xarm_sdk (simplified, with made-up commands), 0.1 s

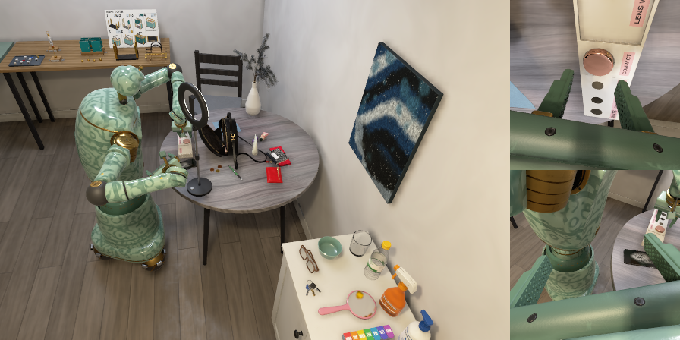R 253 -351 295, -30 88 -37, 86 42 30, 110. L 420 117 82, 16 32 -93, -95 30 -6, 50. Base. Camera 279 -1529 1306, 25 69 -68, 95 -29 5
right.set_servo_cartesian([253.0, -351.2, 294.9, 140.4, -61.6, 151.9])
right.set_gripper_position(850)
left.set_servo_cartesian([419.6, 117.1, 81.9, -176.2, 20.6, -106.0])
left.set_gripper_position(387)
base.move(0.0, 0.0, 0.0)

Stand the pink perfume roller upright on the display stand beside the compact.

right.set_servo_cartesian([252.9, -351.2, 294.7, 140.4, -61.6, 151.9])
left.set_servo_cartesian([418.8, 116.7, 91.2, -176.3, 20.6, -106.0])
base.move(0.1, -0.1, 0.0)
